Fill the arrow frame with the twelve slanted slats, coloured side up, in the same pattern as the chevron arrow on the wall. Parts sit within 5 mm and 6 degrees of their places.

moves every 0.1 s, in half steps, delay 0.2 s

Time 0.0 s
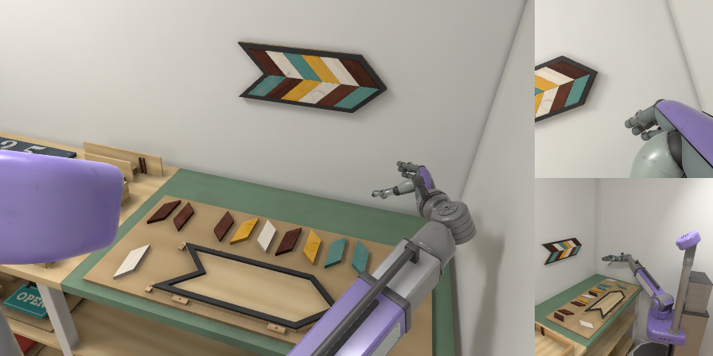C532 R575628457440541568564474572093t515490622i521603619m504605623r487605619l472601598e571627387

hold
R500496500
R500490500e502490498
R500482498e500482498
R500474498e500474500
R498466500e500468500
R498456500e500458500
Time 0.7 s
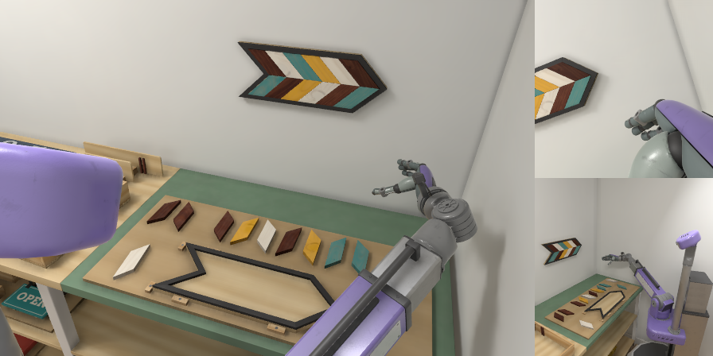C532 R575624457440541568564474572093t515490622i521603619m504605623r487605619l472601598e572624387

R500450500e500450500
R500442498e500444500
R500442498e500444500
R498446498e500448500
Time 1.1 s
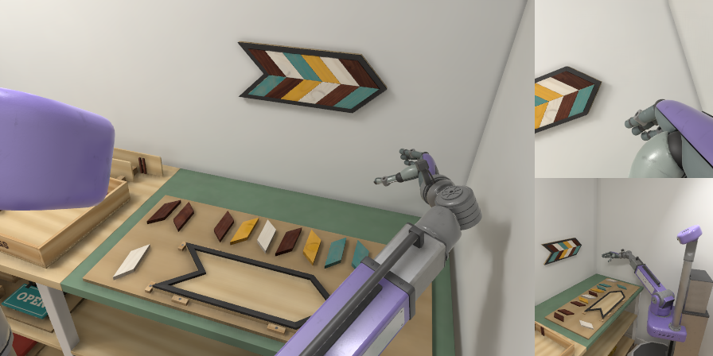C532 R575615457440541568564474572093t515490622i521603619m504605623r487605619l472601598e572614387

R500448500e500448502
R500450500e500452502
R500452500e500454502
R498456500e500456500
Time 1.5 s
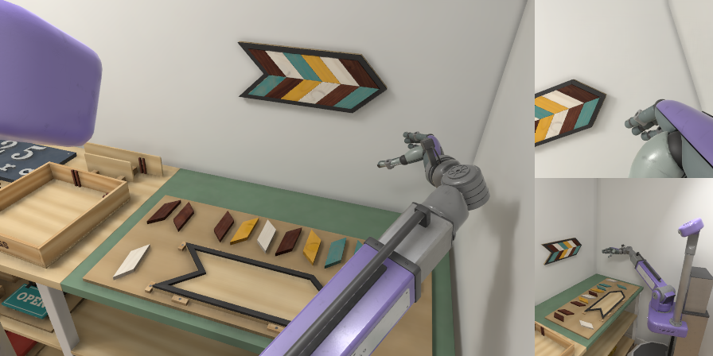C532 R575604457440541568564475572093t515490622i521603619m504605623r487605619l472601598e572603387

R498454500e500454500
R500452498e500454500
R500452498e500454500
R500456498e500458500
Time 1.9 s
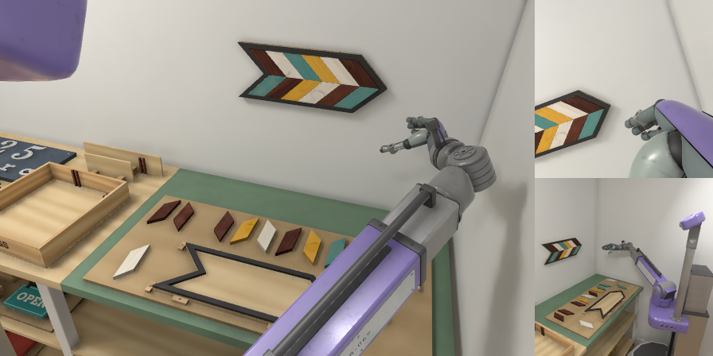C532 R575596457440541568564474572093t515490622i521603619m504605623r487605619l472601598e571594387

R500458500e500458500
R500454500e502456500
R500454500e498454502
R498454498e500456500
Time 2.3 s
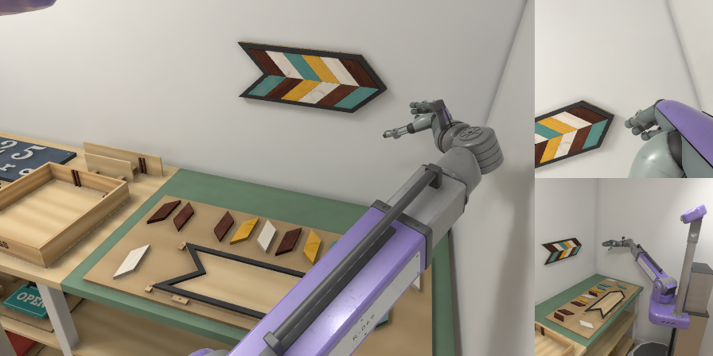C532 R575586457440541568564474572093t515490622i521603619m504605623r487605619l472601598e572585387

R498454498e500454500
R498452500e500454500
R500454500e500454500
R500454500e502456500
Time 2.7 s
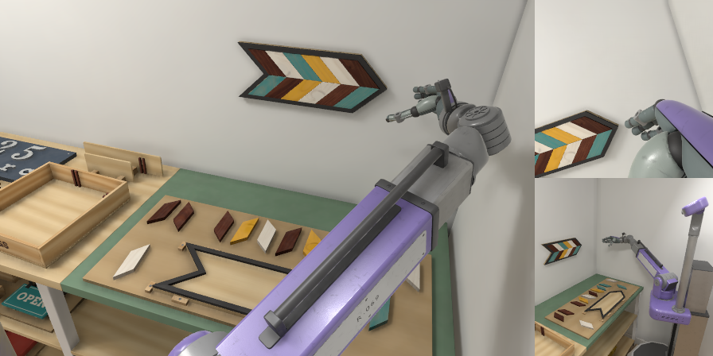C532 R575578457440541568564474572093t515490622i521603619m504605623r487605619l472601598e571576387

R500456498e500458500
R500460498e500462500
R500462500e500464500
R500474500e500476502
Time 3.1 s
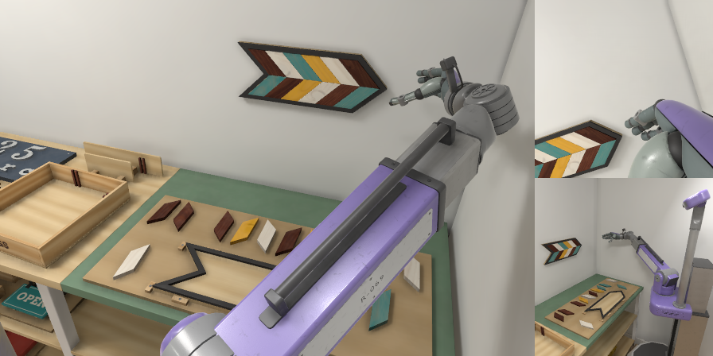C532 R575569457440541568564474572093t515490622i521603619m504605623r487605619l472601598e572567387

R498482500e500482500
R498470498e498470498
R498456498e500458500
R500456498e500456500
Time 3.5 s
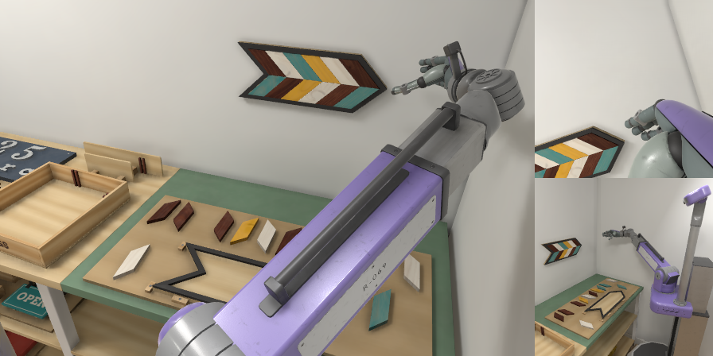C532 R575564457440541568564474572093t515490622i521603619m504605623r487605619l472601598e572562387

R500462500e502462500
R500470500e500470502
R498480500
R498488498
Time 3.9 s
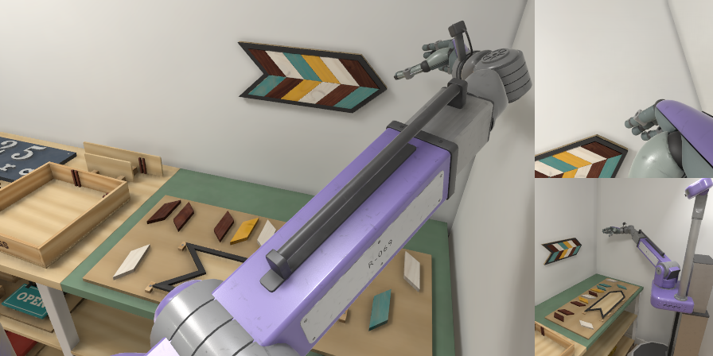C532 R575555457440541568564474572093t515490622i521603619m504605623r487605619l472601598e572554387

hold
R500496500
hold
hold
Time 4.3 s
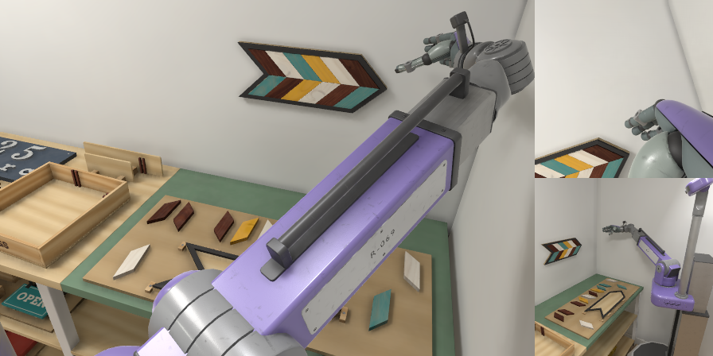C532 R575554457440541568564474572093t515490622i521603619m504605623r487605619l472601598e571553387

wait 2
Rr500498501
Ri501500500m501500500r500479503l500492504
Ri502500500m502500500r500454495l502470507
Ri502500500r503436471l507443493
Rr504451461l509443472
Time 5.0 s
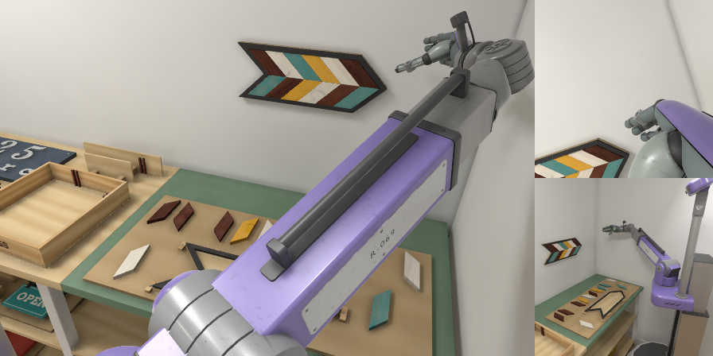C532 R575554457440541568564474572093t515490622i522603619m505605623r487582623l472590603e571553387

Rr503476469l509465470
Rr501493485l504487477
Rr500498496
Rr500499497 B500501500
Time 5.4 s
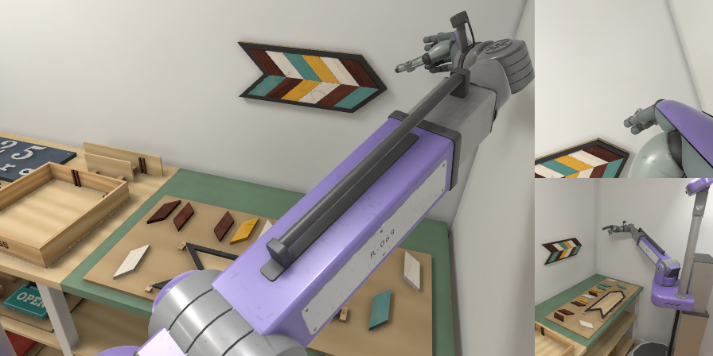C532 R575554457440541568564474572093t515490622i523603619m506605623r491534585l481535578e571553387

Rr501498495l501499498 B499506500
B499517500
B498529500
Rr500500498 B497540500
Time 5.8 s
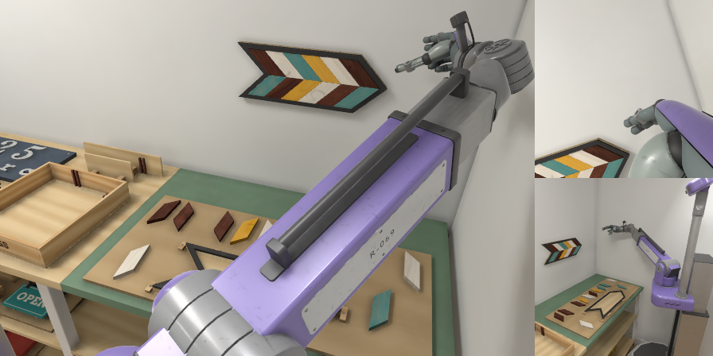C532 R574554457440541568564475572093t515490622i523603619m506605623r491532580l482532571e569553387

B495549501
B495557501
B495564501
B495568500
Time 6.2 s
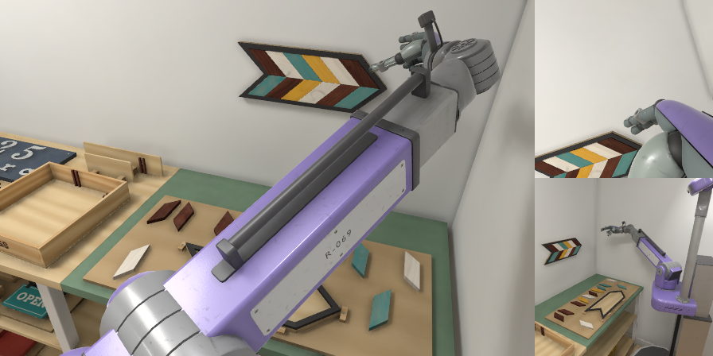C532 R556554456439541568564475572093t515490622i523603619m506605623r492531578l482532571e549553386

B494570501
B494570501
B494568501
B495564500
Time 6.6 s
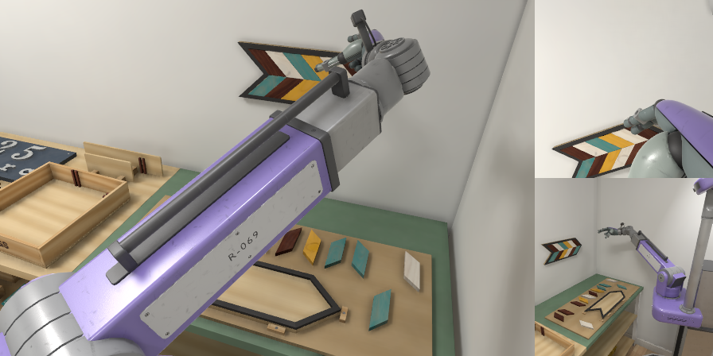C532 R524554454439541568564474572093t515490622i523603619m506605623r492532578l482532571e521553385

B495558500
B496550501
B497540501
B498529500
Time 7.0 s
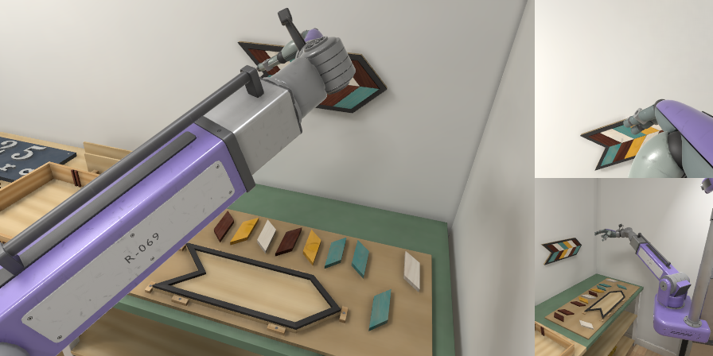C532 R502554453439541568564474572093t515490622i523603619m506605623r492532578l482532571e496553383

B498518500
hold
R504500498
hold
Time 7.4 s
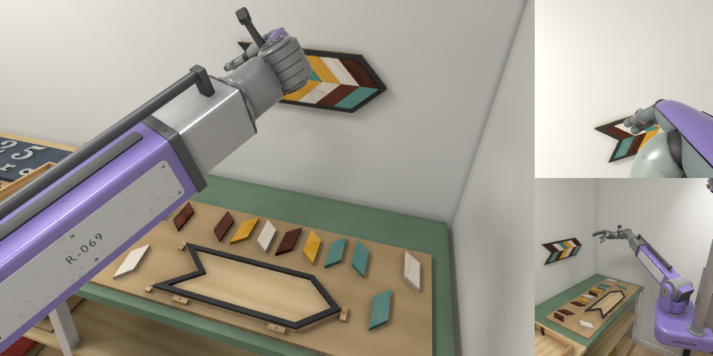C532 R490554453439541568564474572093t515490622i523603619m506605623r492532578l482532571e488553383

hold
hold
R500502500t500503500i500498501m500498500
R504508500496502502500t500506500i500495502m500494500
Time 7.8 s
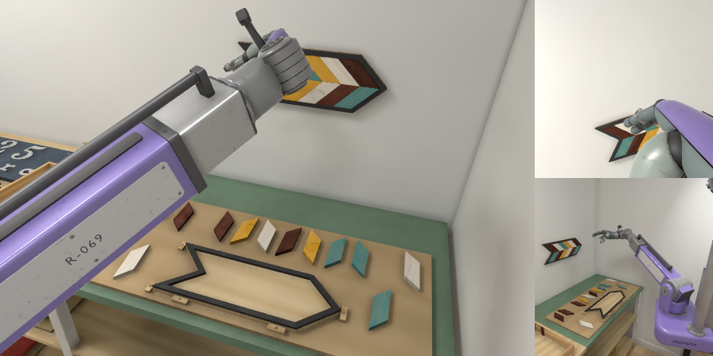C532 R491554453439541568564474572093t515490622i523603619m506605623r492532578l482532571e488553383

R512522500490506504500t500509500i500492502m500491500
R520538503484508503500t500510500i500491503m500489500
R532562505474512507500t500511500i500491502m500489500
R542580505466516509500t500511500i500492502m500489500
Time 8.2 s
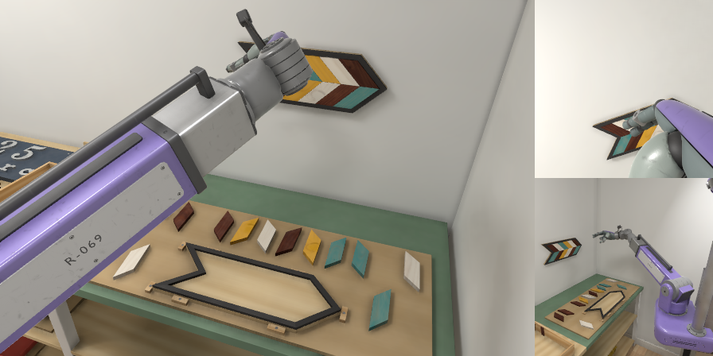C532 R493558453441544567567480572082t515499622i523595621m506596623r492532578l482532571e489554383

R550596508460522511500t500510500i500492501m500489500
R552602508458524508500t500508500i500494500m501495500
R552604510458526508500t500506500m501495500
R552604510458526506500i500496500m500497500
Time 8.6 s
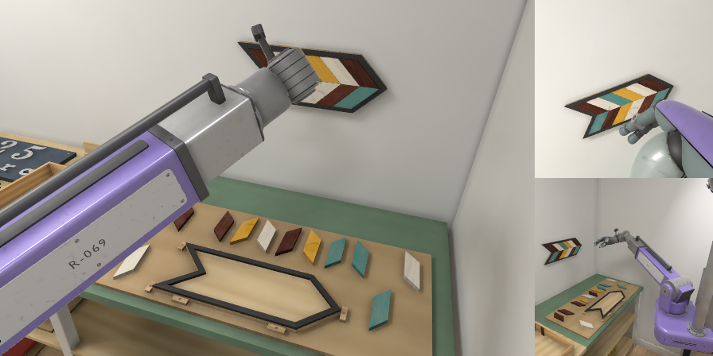C532 R503577454446556562577503564058t515512622i523585623m506583623r492532578l482532571e492559388

R554606510458526506500t500499500i500496500
R554606510460528505500t500499500
R552604510460528503500m500498500
R552606510460528499500t500508499i500495500m500495499r500499497l501500498
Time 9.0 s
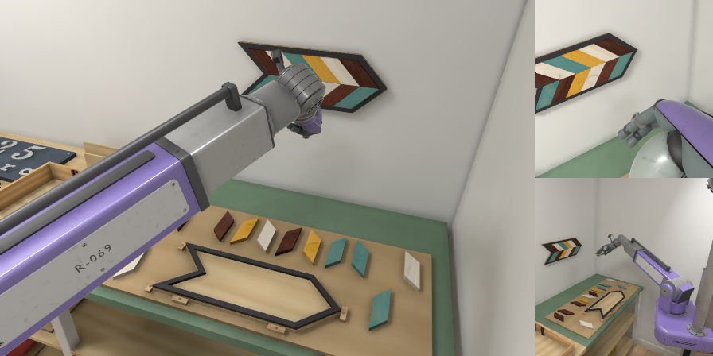C532 R513596456451568555585521549052t515514622i523581623m506581623r492532578l482532571e497566397

R552604510460528497500t500501500i501500500m501500500r500500499l500501500
R554606510460530495500m500502500
R552604512462530493500i500502500r500500501
R550606512462528491500m500501500
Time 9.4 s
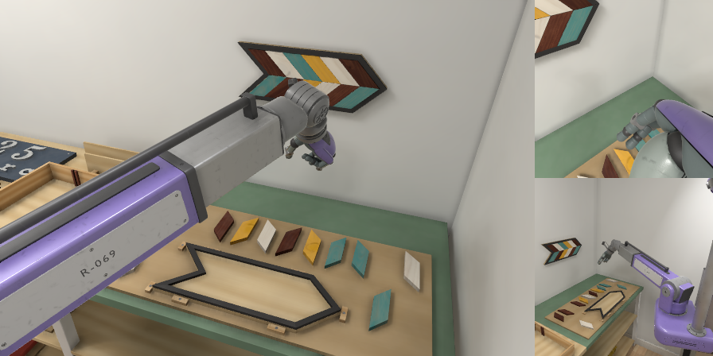C532 R526622458462583541593532520048t515516622i524579623m507579623r492531578l482532570e502576410

R550606512464528487500
R552606512465528485500
R552606512467526481500
R550606512467524479500
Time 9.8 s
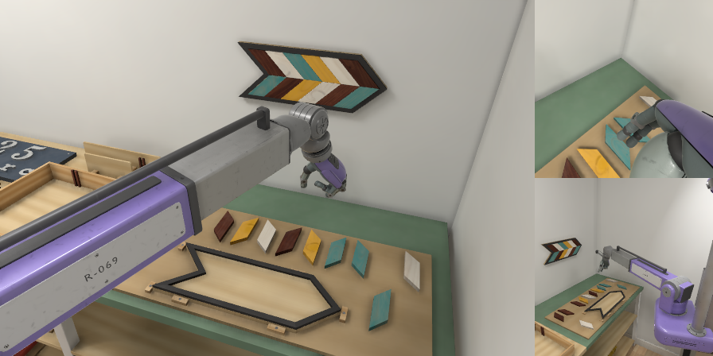C532 R535641459474593527596528497051t515515622i524580623m507580623r492531578l482533570e505591426

R546602512471522477500
R542592509475520479500
R534576507479516481500
R526556505485510483500
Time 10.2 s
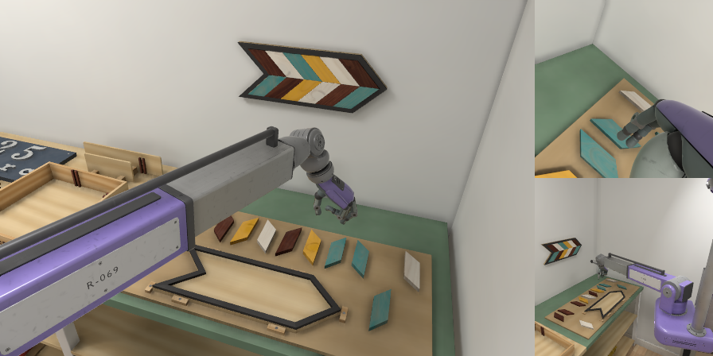C532 R547665461492599508596510475051t515515622i524580623m507580623r492531578l482533570e508610441

R514532504490506490500
R506516502
hold
R500498498500500498500
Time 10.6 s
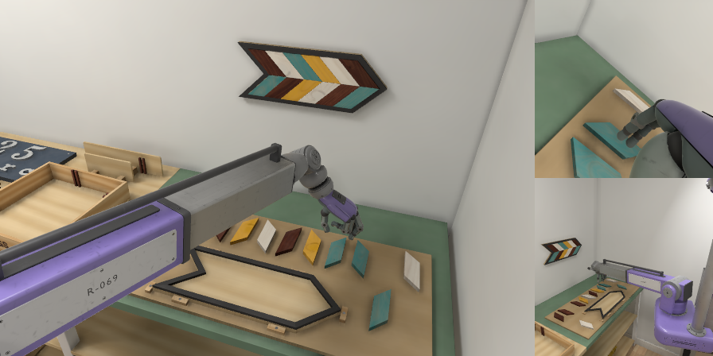C532 R551673462499600500595501469051t515515622i524580623m507580623r492531578l482533570e509619447

hold
hold
hold
hold
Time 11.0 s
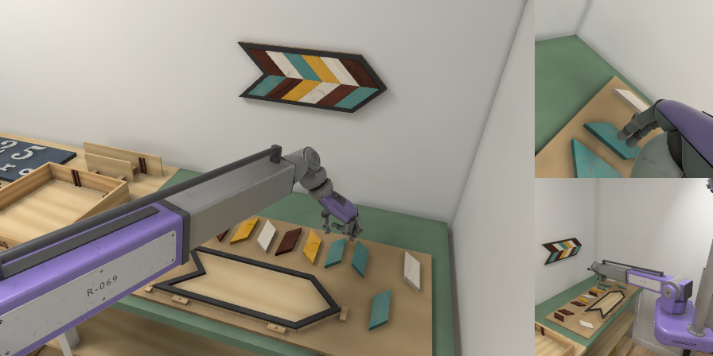C532 R551673462500600500595500469051t515515622i524580623m507580623r492531578l482533570e509620447

R498496498
R498496496
hold
R500496498
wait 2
R498506498
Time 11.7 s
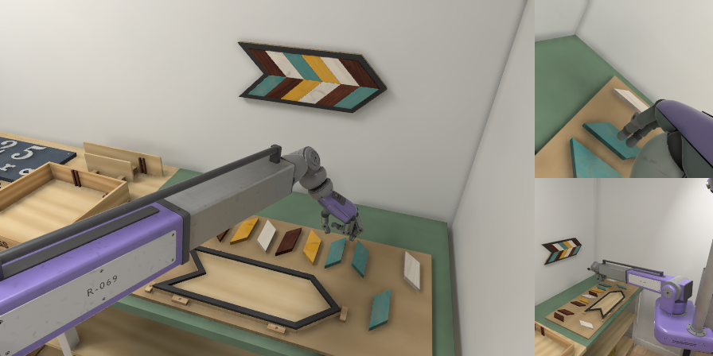C532 R551673462500600500595500469051t515515622i524580623m507580623r492531578l482533570e509619447

R498516496
R496534494
R496548492
R496546492500500502500
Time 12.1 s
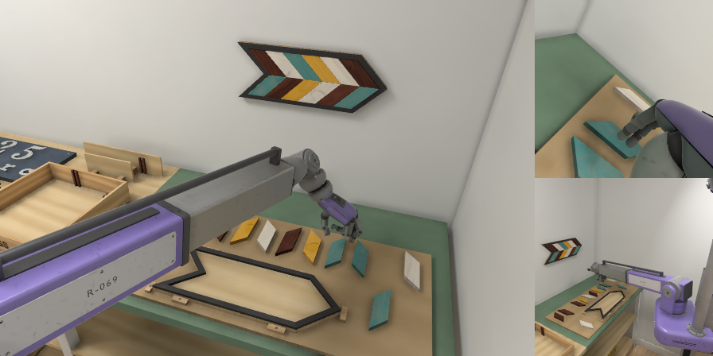C532 R551676462500600500595500469051t515515622i524580623m507580623r492531578l482533570e508622447

R496532494
R496516496
hold
hold
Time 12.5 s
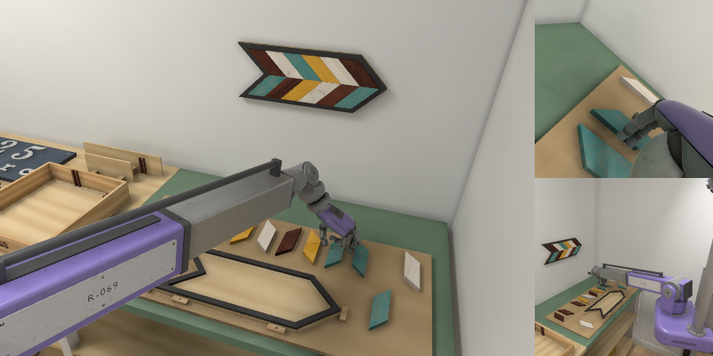C532 R550684461499600500595501469051t515515622i524580623m507580623r492531578l482533570e508629446

hold
R500508500
R502520500500498498500
R502522498
R500514498
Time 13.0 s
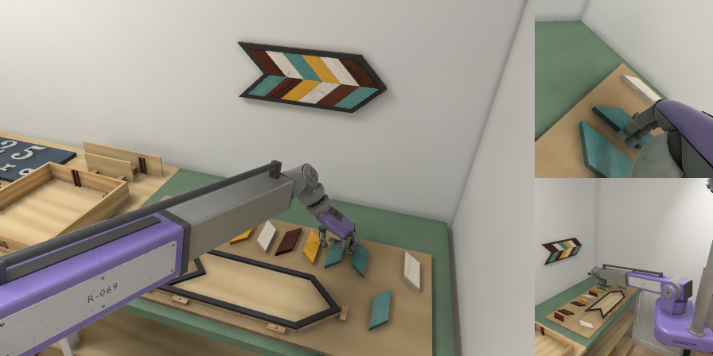C532 R551687461500600500595500470051t515515622i524580623m507580623r492531578l482533570e508631446

R498508498
hold
R500508500
hold
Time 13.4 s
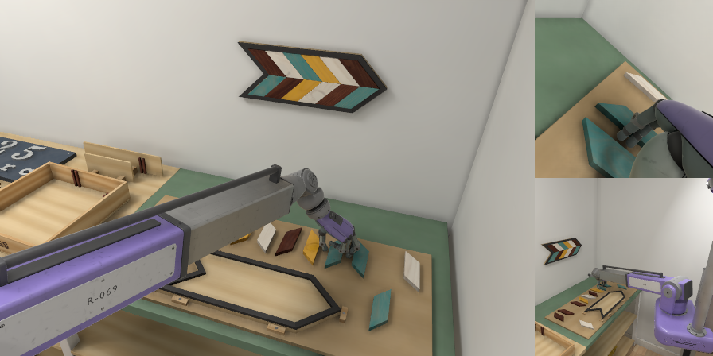C532 R551688461500600500595500470050t515515622i524580623m507580623r492531578l482533570e508632446

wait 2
R498500498t500503500i500496500m500497500
R498494498t500507500i500493500m500493500
Rt500510500i500490500m500490500
Rt500509500i500495500m500495500
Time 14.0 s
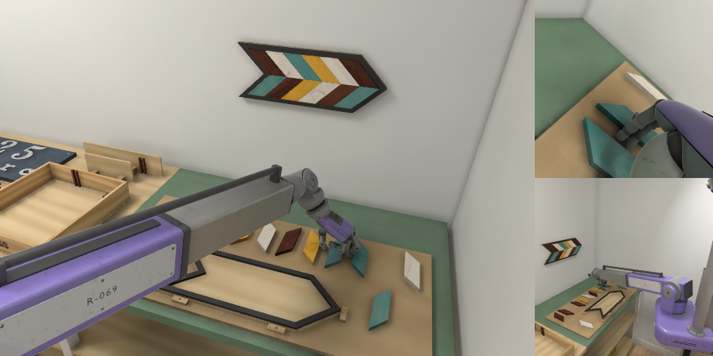C532 R551687461500600500595500470045t515517622i524577623m506577623r492531578l482533570e508632446

Ri500496500m500496500
Rt501507497i499494499m500494498r500500498l501499499
Rt502520492i499487497m499487495r500499496l501499496
Rt503527489i498484496m499485494l502499496
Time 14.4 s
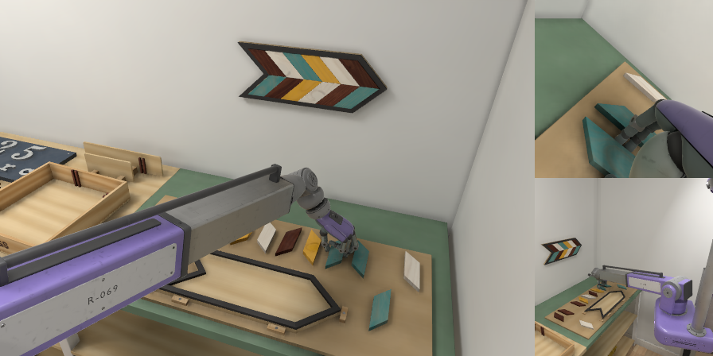C532 R551687461500600500595500470035t515522622i524572623m507572623r492531578l482533570e508632446

R500494500t503526491i499486497m499488496r500499496l502499496
R498488498500502500500t503530489i498483496m499484495r500499496l502500496
R494472492500504500500r500499496l501499496
R489458482500508500500t502527490m500485495r500499496l501499496
